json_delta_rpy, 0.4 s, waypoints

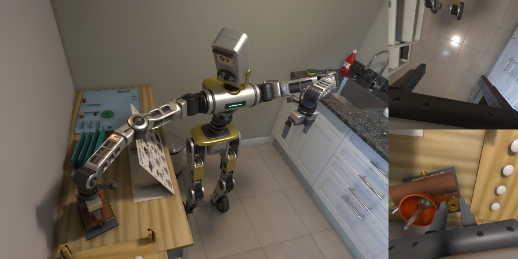R 360 -710 146, 0 0 -100, 98 20 0, 25. L 365 172 343, 0 0 -100, 0 100 0, 110. Base. Camera 949 -608 1047, -68 32 -66, 36 93 8

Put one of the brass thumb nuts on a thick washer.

{"right": {"position": {"x": 0.3, "y": 1.3, "z": -12.1}, "rotation": {"roll": 0.0, "pitch": 0.0, "yaw": 0.1}, "grip": 0.20}, "left": {"position": {"x": 0.0, "y": 0.1, "z": -0.1}}}
